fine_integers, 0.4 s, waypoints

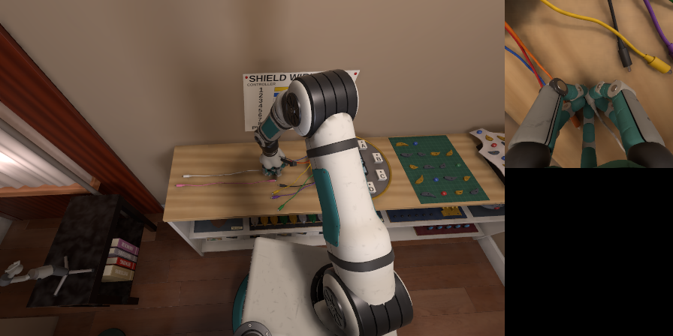R 543 184 17, 5 -21 -98, -23 95 -21, 17, tips 0 -17 145, 13 -4 143, 10 14 145, -9 13 145, -13 -4 143. Base. Camera 11 200 864, 53 9 -85, 16 -99 0
54281,18363,1722,-3601,30752,-3294,1701,0,-1687,14459,1333,-424,14331,979,1365,14468,-943,1274,14454,-1321,-416,14319,0,0,0

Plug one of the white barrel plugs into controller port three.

54215,18217,2414,-3598,30766,-3286,55,0,-1580,14394,1312,-415,14379,810,1128,14355,-743,974,14354,-1221,-416,14318,-6,7,-1
